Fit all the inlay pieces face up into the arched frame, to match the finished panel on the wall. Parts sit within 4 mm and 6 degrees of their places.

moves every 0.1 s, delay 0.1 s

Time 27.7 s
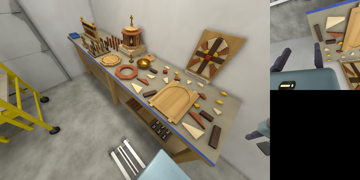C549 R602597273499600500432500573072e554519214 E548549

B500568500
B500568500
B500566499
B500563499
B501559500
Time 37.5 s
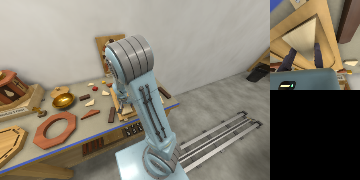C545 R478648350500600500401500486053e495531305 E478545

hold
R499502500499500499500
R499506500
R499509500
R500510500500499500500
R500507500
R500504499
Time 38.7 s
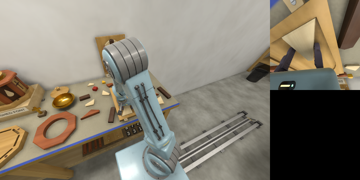C545 R477652349501600499401501485060e492533308 E478545

hold
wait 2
R500497500
R499493500
R498486500
R497482501500501500492
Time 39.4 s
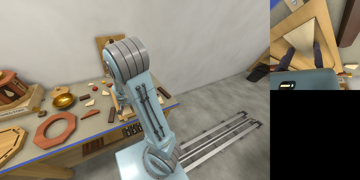C545 R477650349501600499401501485060e493532307 E478545

R490485502500505500500
R480492505500509500500
R465497508500515500500
R452499511500521500500
R443500513500524500500
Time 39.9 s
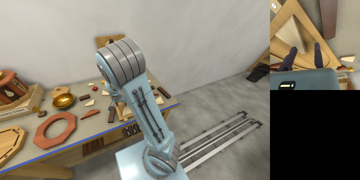C545 R465645352501600499400501504052e490532303 E478545

R440501514500526501500
R438501514500527501500e457527497
R439500514500527500500
R440500514500526500500
R439501514500526501500
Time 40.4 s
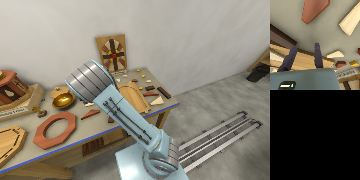C545 R429645360501600499417501555052e463550302 E478545

R442502513500525501500
R448503512501523501500
R460506510501518501500
R475507507500511501500
R487505504500506501500
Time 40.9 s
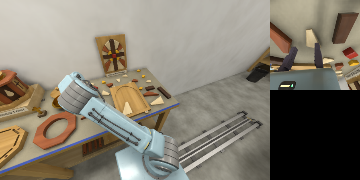C545 R404647366500600499443501582052e449567305 E478545

R496503502
hold
R501500501500500500500
hold
hold
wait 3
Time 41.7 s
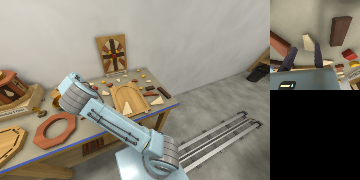C545 R403648366500600499444501583052e449568305 E478545

R502503501
R505506503
R506509504
R505511503
R503513501
R501513500
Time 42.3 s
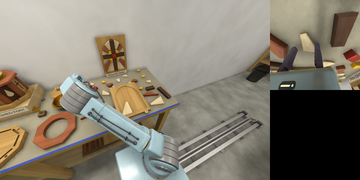C545 R405652368500600499444501583052e448569306 E478545

R500510500
R500506500500501500484
hold
hold
hold
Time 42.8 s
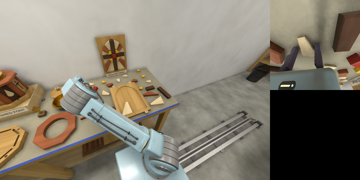C545 R405656368500600499445500584039e448571307 E478545

R500499500
R500496500
R502491501500499500496
R510482504500495500500
R521476509500491500500
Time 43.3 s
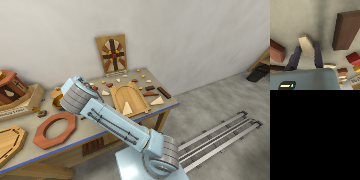C545 R406654368500600499445500583038e448570307 E478545

R535477516499485500500
R547484523499480499500
R556491527500476499500
R561497528500474500500
R560500527500474500500
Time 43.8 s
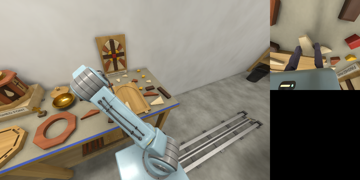C545 R427644378500600499421501561038e461557314 E478545

R562500529500473500500e532486524
R561499528500473500500
R560500527500474500500
R559502527500475500500
R553504524500477499500
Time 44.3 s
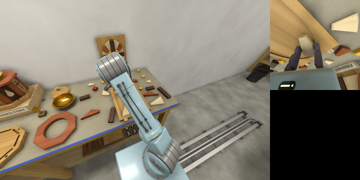C545 R460644393500600499401500516038e480550327 E478545

R540507519500482499500
R526509512500488500500
R513508506501494500500
R505504502501498500500
hold
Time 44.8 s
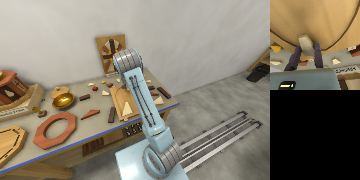C545 R479648402500600499401500487038e491550336 E478545

hold
hold
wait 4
R499504499500501500500
R498507499500502501500
R498509499
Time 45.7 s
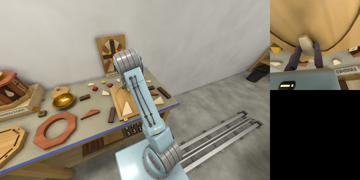C545 R478649401500600499401500488038e491550337 E478545

R500509500
R500507501
R500504501
R500501501
R500501501500500500510
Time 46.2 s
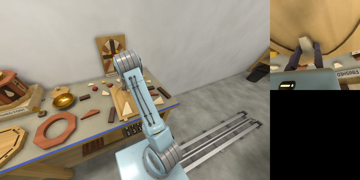C545 R478653402499600499401499488038e490552338 E478545

R500500501499500500506
hold
hold
hold
hold
hold
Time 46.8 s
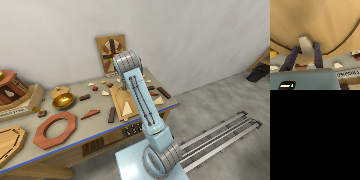C545 R478653402499600498401499488048e490552339 E478545

hold
hold
R499497500
R498493500
R499485500
R502481501500498500500
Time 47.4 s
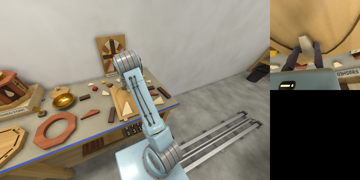C545 R478651402499600499401499488044e490552338 E478545

R509484504501493500500
R518491508500486500500
R533496515500474500500
R546499521500465500500
R552500524500460500500
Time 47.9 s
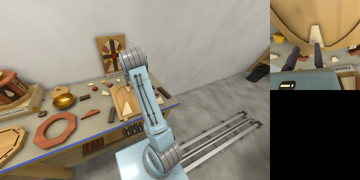C545 R486645406499600499406499466044e498549339 E478545

R554500524500458500500
R555500525501457500500
R553500524501458500500
R552502523500458500500e536513516
R550503523500460500500
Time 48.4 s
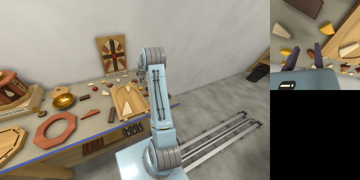C545 R515645419500600499458499409044e520552350 E478545

R541506519500468500500
R529508512500478500500
R514508506500488500500
R505505503501495500500
R501502501
